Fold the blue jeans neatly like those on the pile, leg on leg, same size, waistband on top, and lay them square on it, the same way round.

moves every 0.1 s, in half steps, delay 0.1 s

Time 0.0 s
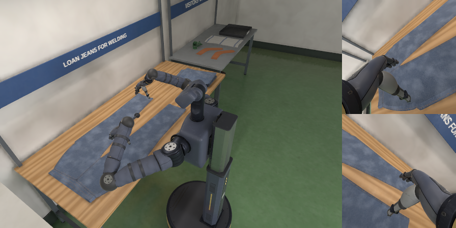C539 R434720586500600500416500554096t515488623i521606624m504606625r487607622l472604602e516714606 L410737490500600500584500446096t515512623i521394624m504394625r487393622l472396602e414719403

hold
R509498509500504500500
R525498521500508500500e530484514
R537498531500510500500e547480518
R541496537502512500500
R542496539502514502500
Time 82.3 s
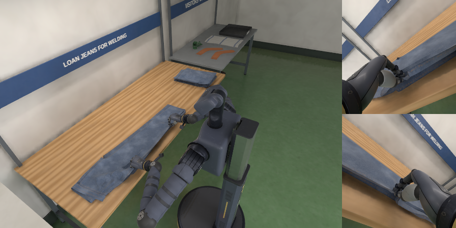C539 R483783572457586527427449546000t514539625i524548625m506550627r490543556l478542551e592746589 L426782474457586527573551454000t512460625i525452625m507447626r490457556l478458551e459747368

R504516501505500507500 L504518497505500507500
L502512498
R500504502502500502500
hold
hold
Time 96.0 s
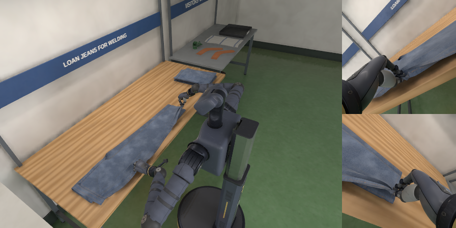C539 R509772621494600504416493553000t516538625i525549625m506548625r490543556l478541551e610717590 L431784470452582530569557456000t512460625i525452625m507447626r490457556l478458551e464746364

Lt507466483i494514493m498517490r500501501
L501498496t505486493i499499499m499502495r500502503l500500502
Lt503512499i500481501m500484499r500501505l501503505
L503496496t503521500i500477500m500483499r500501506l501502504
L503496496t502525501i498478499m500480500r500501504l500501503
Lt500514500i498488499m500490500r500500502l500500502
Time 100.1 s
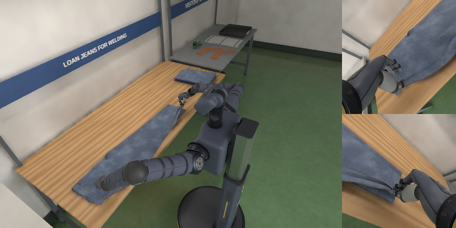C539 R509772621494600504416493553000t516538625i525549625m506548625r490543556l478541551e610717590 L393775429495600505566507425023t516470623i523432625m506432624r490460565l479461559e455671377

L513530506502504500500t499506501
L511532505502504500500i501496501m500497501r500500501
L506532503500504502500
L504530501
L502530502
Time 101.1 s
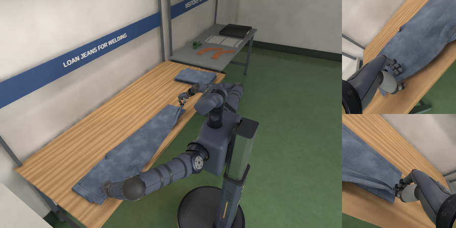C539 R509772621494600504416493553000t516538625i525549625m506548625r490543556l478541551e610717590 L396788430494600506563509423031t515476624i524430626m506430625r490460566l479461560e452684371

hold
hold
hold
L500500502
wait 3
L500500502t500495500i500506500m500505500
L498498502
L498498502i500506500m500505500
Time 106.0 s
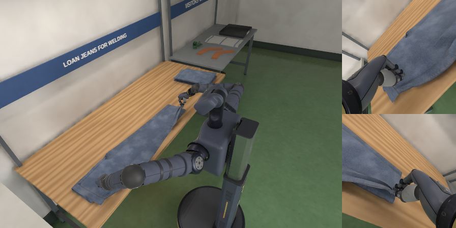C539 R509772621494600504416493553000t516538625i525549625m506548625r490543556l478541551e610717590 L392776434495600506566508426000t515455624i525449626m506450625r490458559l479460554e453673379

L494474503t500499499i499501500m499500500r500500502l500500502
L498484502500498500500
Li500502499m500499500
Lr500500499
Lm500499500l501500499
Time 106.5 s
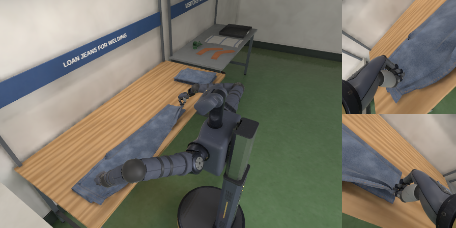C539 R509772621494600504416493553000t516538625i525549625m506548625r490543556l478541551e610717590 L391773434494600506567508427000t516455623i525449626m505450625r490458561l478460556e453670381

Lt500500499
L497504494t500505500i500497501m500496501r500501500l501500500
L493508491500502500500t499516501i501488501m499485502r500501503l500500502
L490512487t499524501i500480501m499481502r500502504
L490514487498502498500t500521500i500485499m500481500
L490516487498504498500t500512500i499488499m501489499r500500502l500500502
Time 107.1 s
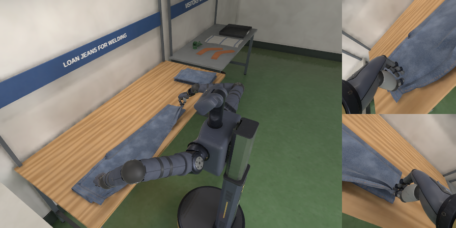C539 R509772621494600504416493553000t516538625i525549625m506548625r490543556l478541551e610717590 L389775432495600506567508426024t515473624i526434627m504434627r490460564l479460557e452672381

L490516487
L490518489498502498500t500501501i499497500m501499500r500499501
L493520491498504498500m501500500l500501501
L495520493
L497520494500502500500t500499500i499501499
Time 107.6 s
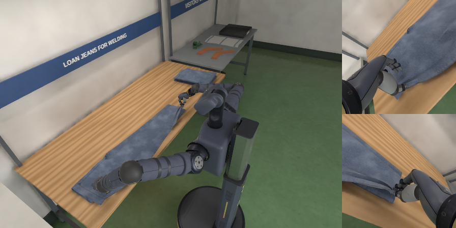C539 R509772621494600504416493553000t516538625i525549625m506548625r490543556l478541551e610717590 L387780429496600504564506424039t515481624i525427626m506427626r490460566l478461559e449675382

L497522496
L500522498i499500500
L500522500l501500500
L500520500
L500518500
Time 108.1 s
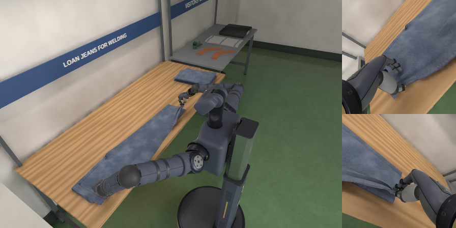C539 R509772621494600504416493553000t516538625i525549625m506548625r490543556l478541551e610717590 L387786429497600504564506423038t515480624i523427625m506427626r490460566l479461559e447681380

L500516500
L500512500
hold
hold
Lt500498500i500502500m501503500
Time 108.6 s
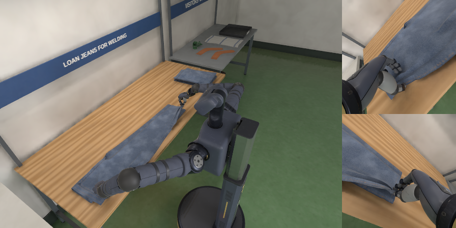C539 R509772621494600504416493553000t516538625i525549625m506548625r490543556l478541551e610717590 L387788429496600505564506423038t515480624i523427625m506427625r490460566l479461559e447683380

L502506498t500496500i500505500m500505500
L502506498498500498500m500505500
L501506496t500496500i500505500m500505500
Lt500496500i500506500m500505500
L503506496i500506500m500505500
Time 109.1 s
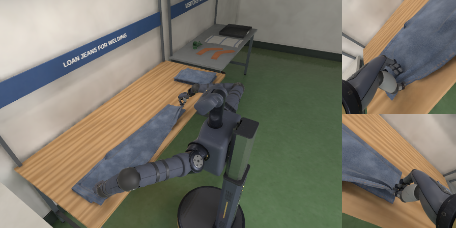C539 R509772621494600504416493553000t516538625i525549625m506548625r490543556l478541551e610717590 L386788429496600504564506423028t515475624i524431626m506433626r490460566l479461559e447682380

Lt500496500i500507499m500506499
L505508493t500496500i500508499m500506499
Li500508499m500505500
Lt500496500i500502499m500504500
Lt500496500i499501499m500504500
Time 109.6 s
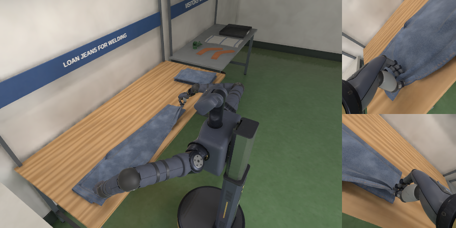C539 R509772621494600504416493553000t516538625i525549625m506548625r490543556l478541551e610717590 L387788429496600504564506423017t515470624i525436626m506440625r490460566l479461559e447682380

Lt500496500m500505500
L503506496t500496500i499501500m500505500
Lt500495500i500501500m500505500
Lt500495500m500506500
Lt500495500i500501500m500506500
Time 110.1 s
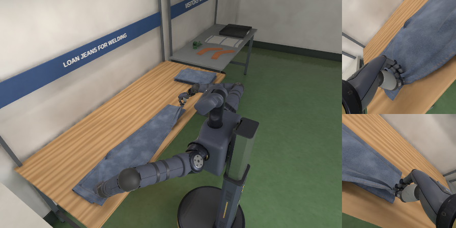C539 R509772621494600504416493553000t516538625i525549625m506548625r490543556l478541551e610717590 L387788429496600504564506423010t515465625i524434626m506445626r490460566l479461559e447682379

Lt500494500m500507499
Lt500494500m500507499
Lt500493500m500502499
Lt499491499
L503508496t500494499i500501500m499505498
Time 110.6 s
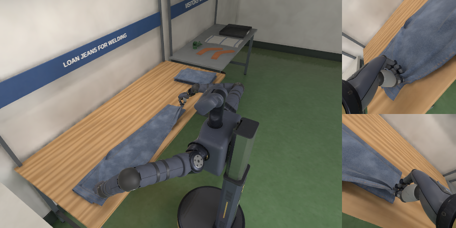C539 R509772621494600504416493553000t516538625i525549625m506548625r490543556l478541551e610717590 L387788428496600504564505423004t516461626i524436626m507447627r490460566l479461559e447682380

Lt501483493i499508498m498512495r500500499l500500499
Lt503468485i498516495m497519490r500500497l500500497
Lt504460479i497519493m497523486
Lt503465481r500500497l501499497
Lm497520488r500500497
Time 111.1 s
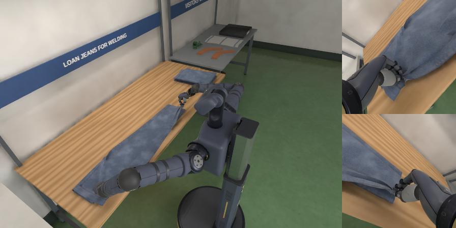C539 R509772621494600504416493553000t516538625i525549625m506548625r490543556l478541551e610717590 L387788428496600504564505423000t518454624i523441624m506453625r490460563l479460556e447682379

Ll501499498
Lm499504498r500500497l500500498
Ll500500498
Lm500501499r500499497l500500498
Ll500499498
L500502498r500499498
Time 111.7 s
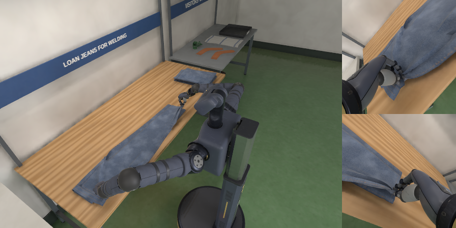C539 R509772621494600504416493553000t516538625i525549625m506548625r490543556l478541551e610717590 L387788428496600504564505423000t517452624i523440625m504467617r490459558l479460553e447682379

L498496500r500499498l500499499
L496488501500498500500
L496478503502498502500r499499499
L496474503502498502500r499498499
L494472503
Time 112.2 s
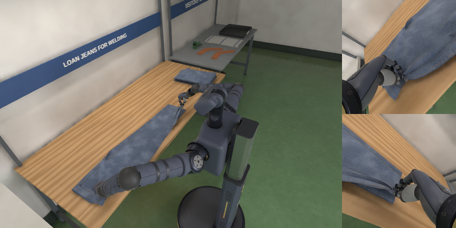C539 R509772621494600504416493553000t516538625i525549625m506548625r490543556l478541551e610717590 L387785428496600505564506424000t517452624i523440625m504467617r490458556l478458551e448680380

L492470503500498500500
L492470503500496502500
L495470505502496502500
L496472503
L496474501502498500500
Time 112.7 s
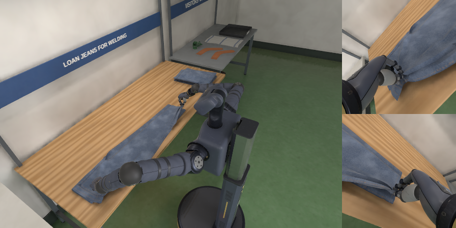C539 R509772621494600504416493553000t516538625i525549625m506548625r490543556l478541551e610717590 L385777429495600506566508426000t517452624i523439625m504467617r490457556l478458551e450674382

L494478503
L496482503500498502500
L498488500
L500496500
hold
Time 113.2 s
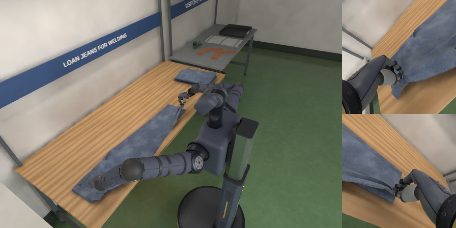C539 R509772621494600504416493553000t516538625i525549625m506548625r490543556l478541551e610717590 L384773430494600506567509427000t517452624i523439625m504467617r490457556l478458551e451671383

hold
hold
hold
R496492503 L496492501
R493484505 L490484503500498500500
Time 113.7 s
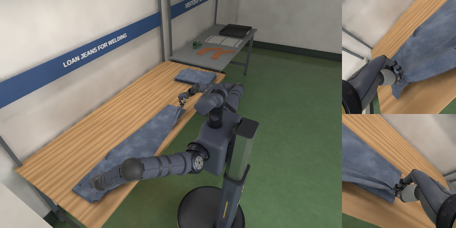C539 R508771621494600504416493553000t516538625i525549625m506548625r490543556l478541551e610717590 L384772430494600506567509427000t517452624i523439625m504467617r490457556l478458551e451671383

R489480510 L487478506
R489480510 L487476508500496500500
R487478510 L485476508
R485476510 L483476506500496500500
R485474512 L483476506500496500500
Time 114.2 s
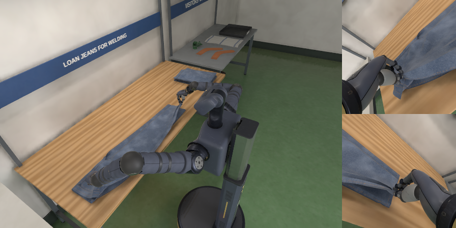C539 R505766624494600504416493553000t516538625i525549625m506548625r490543556l478541551e607721591 L380766432494600506570509429000t517452624i523439625m504467617r490457556l478458551e451666389

R483476512 L481474509500496500500
R483474512 L479472511500496500500
R482474513 L479472511500496500500
R482474515 L479474509500496500500
R482474515e473508508 L479476509500496500500e498494518
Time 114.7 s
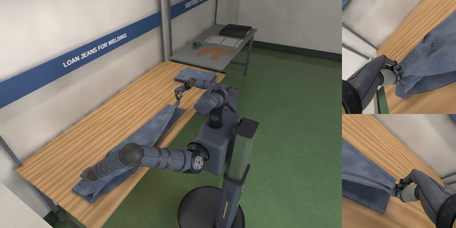C539 R500759627494600503416493553000t516538625i525549625m506548625r490543556l478541551e600726593 L374759435494600506572508431000t517452624i523439625m504467617r490457556l478458551e451662397

R480474515 L477474511500496500500e498496514
R480476513 L475474511500496500500e498498514
R480478515 L475476511500496502500e496498515
R480478515 L477478511500496502500e496498513
R480476515 L478478513500496500500e496500513
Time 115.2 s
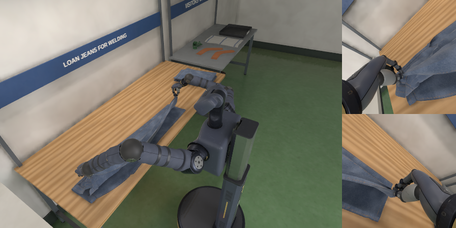C539 R494753631494600503416493553000t516538625i525549625m506548625r490543556l478541551e592728595 L368753438493600506575509434000t517452624i523439625m504467617r490457556l478458551e450661401

R480478515 L475480511500496500500e494504513
R480480513 L477480511500496500500e493504511
R480482513 L477480511500496500500e493504511
R482484513 L479482511e493504511
R483486512 L481486511500498500500e494504513
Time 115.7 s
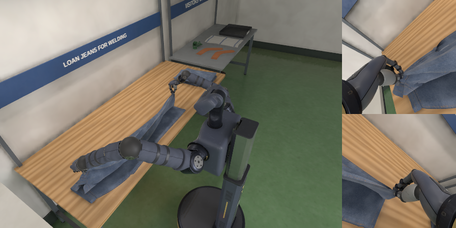C539 R489748635494600503416493553000t516538625i525549625m506548625r490543556l478541551e583729596 L362748441494600505577508437000t517452624i523439625m504467617r490457556l478458551e448663404

R483486510 L481486511500496502500e493504511
R487488510 L483488508
R493492507 L491492505
R498496502
hold
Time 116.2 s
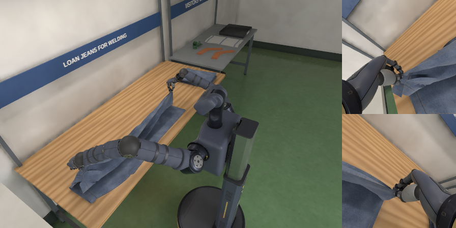C539 R486746637494600503416493553000t516538625i525549625m506547625r490543556l478541551e579729597 L359746444493600505578509438000t517452624i523439625m504467617r490457556l478458551e447663407

hold
L500498498
hold
hold
hold
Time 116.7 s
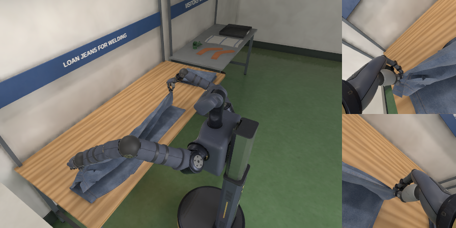C539 R486746637494600504416493553000t516538625i525549625m506547625r490543556l478541551e579729597 L359746443493600505578509438000t517452624i523439625m504467617r490457556l478458551e447663407

hold
hold
hold
hold
hold
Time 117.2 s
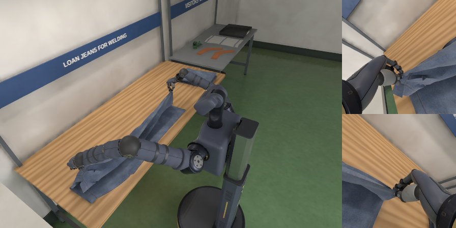C539 R486746637494600504416493553000t516538625i525549625m506547625r490543556l478541551e579729597 L359746443493600505578509438000t517452624i523439625m504467617r490457556l478458551e447663407

hold
hold
hold
hold
hold
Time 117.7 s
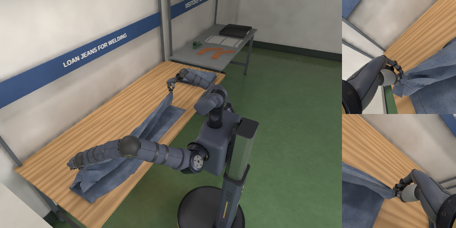C539 R486746637494600504416493553000t516538625i525549625m506547625r490543556l478541551e579729597 L359746443493600505578509438000t517452624i523439625m504467617r490457556l478458551e447663406

hold
hold
hold
hold
hold
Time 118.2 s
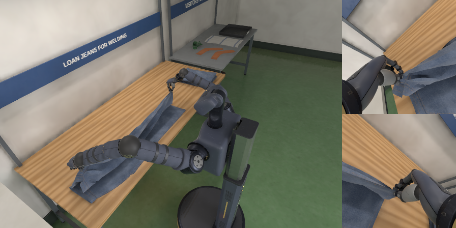C539 R486746637494600504416493553000t516538625i525549625m506547625r490543556l478541551e579729597 L359746443493600505578509438000t517452624i523439625m504467617r490457556l478458551e447663406

hold
hold
hold
hold
hold
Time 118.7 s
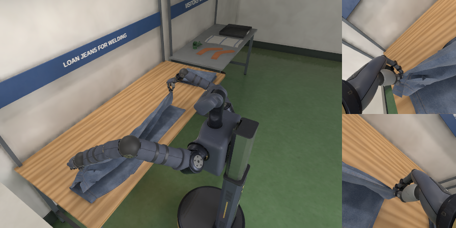C539 R486746637494600504416493553000t516538625i525549625m506547625r490543556l478541551e579729597 L359746443493600505578509438000t517452624i523439625m504467617r490457556l478458551e447663407

hold
hold
hold
hold
hold
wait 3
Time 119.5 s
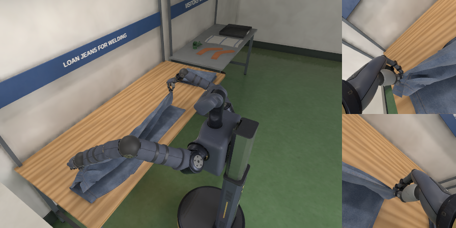C539 R486746637494600504416493553000t516538625i525549625m506547625r490543556l478541551e579729597 L359746443493600505578509438000t517452624i523439625m504467617r490457556l478458551e447663407

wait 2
R496494503 L494494501502498502500
R493488507500500502500 L488490504
R489484508502500502500 L485486506503496504500e497506494
R487482508 L485486508505496505500
R487484508500500502500 L485484506505496505500
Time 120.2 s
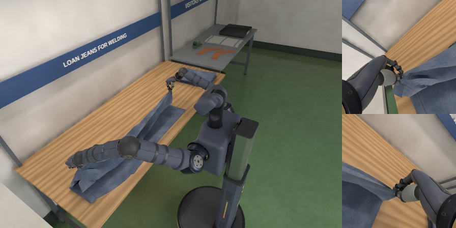C539 R484743639494600504416492553000t516538625i525549625m506547625r490543556l478541551e576729597 L356744445490599507579512440000t517452624i523439625m504467617r490457556l478458551e446664406

R487482510 L483484506505496505500
R487482512502500502500 L481484509505494505500e496506499
R485482512502500502500 L479486509503494506500e494508497
R483480512 L477486509503494508500e494508501
R483480512502500502500 L477486509505496507500e495508505
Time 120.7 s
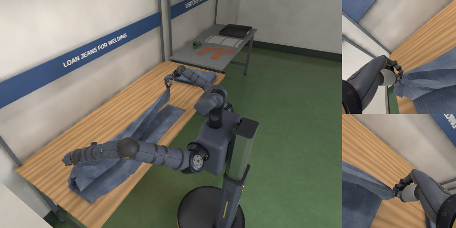C539 R479738642492600505416491553000t516538625i525549625m506547625r490543556l478541551e570727597 L350740447485598510581518444000t517452624i524439625m504467617r490457556l478458551e445666406

R483482512503500504500 L477488511505496507500
R482482513 L475486511505494507500
R482482515502500502500 L478488513505496507500
R482484515502500502500 L475490511505498505500
R484484514503500504500 L475492509503500506500
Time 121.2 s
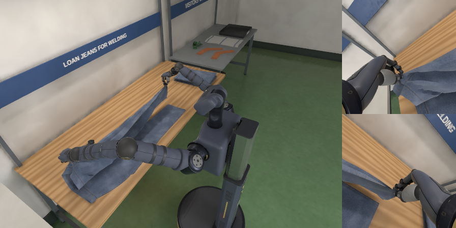C539 R474734645490599506416488553000t516538625i525549625m506547625r490543556l478541551e563725597 L343737451479597514582525448000t517451624i524439625m504467617r490457556l478458551e443669408

R482484513503500504500 L475490509503500506500
R484484514 L477490511503500506500
R484486514502500502500t504539479 L477490511503500506500
R484488514503500504500 L477492511503500506500
R483488512 L477494509503500504500
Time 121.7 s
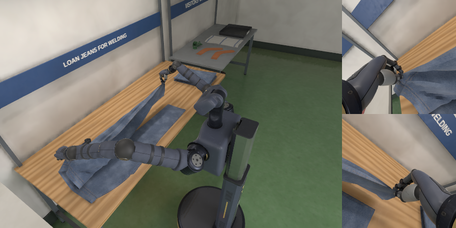C539 R469731649488599508416485553000t517538625i525549625m506547625r490543556l478541551e556723597 L337736455475595516580530449000t517451624i524439625m504467617r490457556l478458551e440673411

R485488512502500502500 L479494509503500504500
R487490512502502502500 L479494509503500504500
R487490510 L481496509503500504500
R489490510502500502500 L485496506503500504500
L492496501
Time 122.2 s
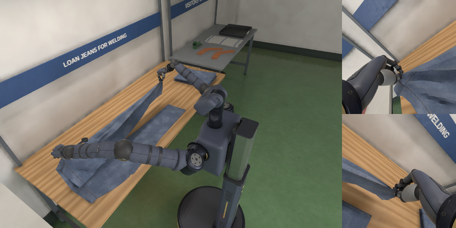C539 R465728652486599509417484553000t517538625i525549625m506547625r490543556l478541551e551720596 L331735457472594518579533449000t517451624i524439625m504467617r490457556l478458551e437679415

R500496502500500502500
L500496498
hold
hold
hold
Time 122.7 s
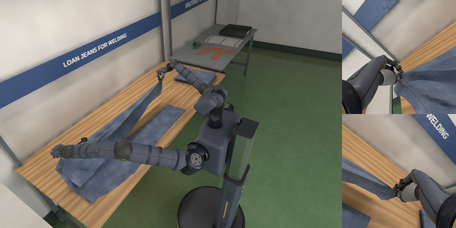C539 R464728652486599509417483553000t517538625i525549625m506547625r490543556l478541551e551720596 L331735458472594518579534449000t517451624i524439625m504467617r490457556l478458551e437679415

hold
hold
hold
hold
hold
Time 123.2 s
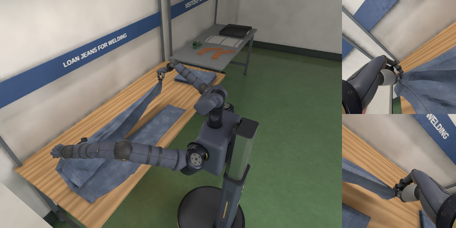C539 R464728652486599509417483553000t517538625i525549625m506547625r490543556l478541551e551720596 L331735458472594518579534449000t517451624i524439625m504467617r490457556l478458551e437679415

hold
hold
hold
hold
hold
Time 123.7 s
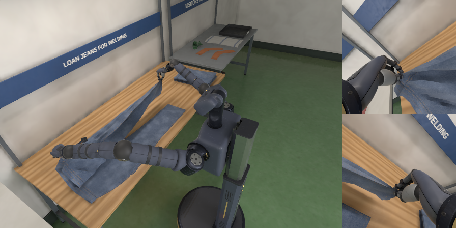C539 R464728652486599509417483553000t517538625i525549625m506547625r490543556l478541551e551720596 L331735458472594518579534449000t517451624i524439625m504467617r490457556l478458551e437679415

hold
hold
hold
hold
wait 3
R504498499 L500492498503500504500
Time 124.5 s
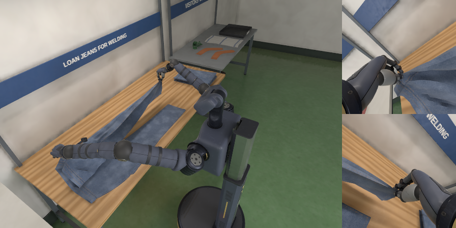C539 R465728652486599509417483553000t517538625i525549625m506547625r490543556l478541551e551720596 L331735458472594518579534449000t517451624i524439625m504467617r490457556l478458551e437679415

R506500499 L496488501
R508500497 L496484501503498506500
R508500499 L496482501503498506500
R510500497 L494480501503500508500
R510500497 L492480501503500508500
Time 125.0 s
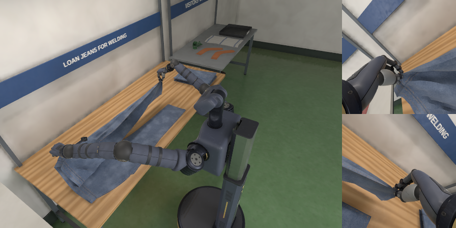C539 R466729652485599509417483553000t517538625i525549625m506547625r490543556l478541551e553721596 L329731459467592521578539450000t517451624i524439625m504467617r490457556l478458551e437679414

R508500497 L494480501505500505500
R508502497 L494480501505500505500
R510502497 L494480501505500507500
R510500497 L494480501503500508500
R508500497 L494482499503500506500
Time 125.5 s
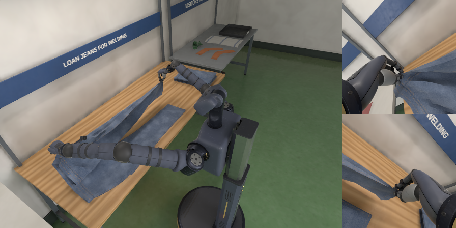C539 R467729651485598509417483553000t517538625i525549625m506547625r490543556l478541551e555722596 L327727460463590524575544452000t517451624i524439625m504467617r490457556l478458551e437679412

R508500497 L494484501503500506500
L496490499
hold
hold
hold
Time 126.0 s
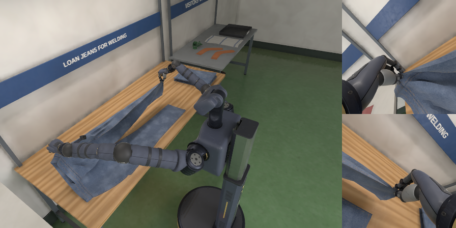C539 R468729650485598509417483553000t517538625i525549625m506547625r490543556l478541551e555722596 L326726460461589525574547452000t517451624i524439625m504467617r490457556l478458551e437680412

hold
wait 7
R508508497 L503506496500500498500
R511516494 L507518493
R513520494 L509524493497498496500
R515520492 L509524491497498496500
